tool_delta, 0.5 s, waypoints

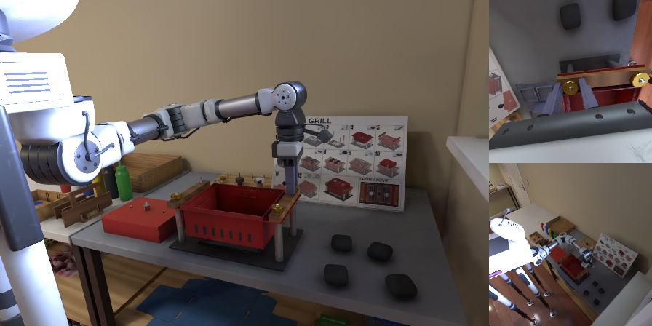R 102 277 725, 0 100 0, -31 0 -95, 33. Base. Camera 423, -2 28 96, 100 6 0

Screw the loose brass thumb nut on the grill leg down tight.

R500500500500499379500 B500500500
